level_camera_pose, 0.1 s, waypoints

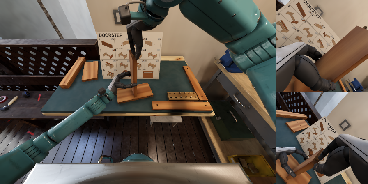R -10 181 332, -3 100 4, -42 -5 90, 6, tips 15 31 124, 16 60 124, 6 44 74. L -29 344 363, 97 0 26, 26 1 -97, 68, tips 15 -5 124, 21 -88 125, 4 -89 125. Base. Head 0 52. Camera 509, 0 78 62, 100 0 0
R497545333497600504458495590006t500500500i500500500m500500500 L493586341597500526526501403068t500500500i500500500m500500500 B500500500 E500500

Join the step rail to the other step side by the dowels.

R498551332500600500457500590009t500499500i499506503m500500499 L493586341597500526526500403054t506454490i499529496m500516498 E503495
